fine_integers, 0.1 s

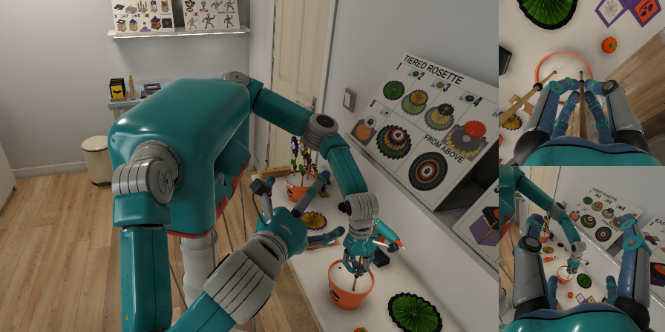R 350 -295 577, 25 96 -7, 89 -26 -37, 126, tips 0 -73 123, 72 0 123, 0 72 123, -72 0 123. L 503 -25 181, 13 -5 -99, 49 -87 11, 13, tips 0 14 124, 13 0 123, 0 -13 124, -13 0 123. Base. Camera 386 -785 953, -23 82 -52, 96 27 1
35045,-29514,57666,-15719,-7941,-10899,12610,0,-7257,12321,7236,0,12328,0,7237,12328,-7237,0,12328,50292,-2540,18112,29543,7804,1660,1321,0,1364,12371,1288,0,12327,0,-1297,12350,-1286,0,12303,0,0,0

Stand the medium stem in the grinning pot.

35072,-29511,57663,-15718,-7946,-10905,12610,0,-7253,12323,7235,0,12329,0,7235,12329,-7235,0,12329,50312,-2519,18023,29544,7816,1650,1587,0,1515,12370,1407,0,12347,0,-1417,12369,-1388,0,12319,7,3,-1
